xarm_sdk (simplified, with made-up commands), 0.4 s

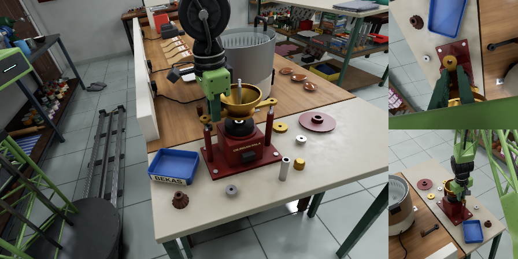R 798 -63 157, 0 0 -100, -24 97 0, 17. Base. Camera 788 -480 461, -8 78 -62, 99 0 -13
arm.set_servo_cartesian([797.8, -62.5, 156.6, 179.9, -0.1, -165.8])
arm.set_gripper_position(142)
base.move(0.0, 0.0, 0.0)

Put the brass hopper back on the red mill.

arm.set_servo_cartesian([797.9, -62.4, 153.7, 179.9, 0.2, -165.8])
arm.set_gripper_position(65)
base.move(0.0, 0.1, 0.0)
